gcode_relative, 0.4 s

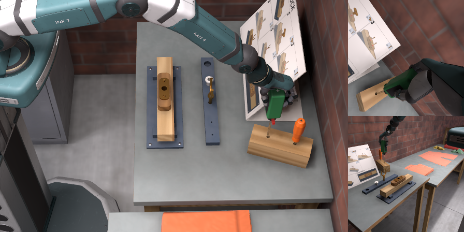R 767 133 255, 5 -10 -99, 95 31 1, 35, tips 20 20 124, 23 71 125, 7 69 125. Camera 624 -888 1603, -9 56 -82, 99 15 0

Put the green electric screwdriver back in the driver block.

G91 G1 X1.4 Y2.3 Z-9.9 A-0.6 B-0.2 C1.1 S20.6
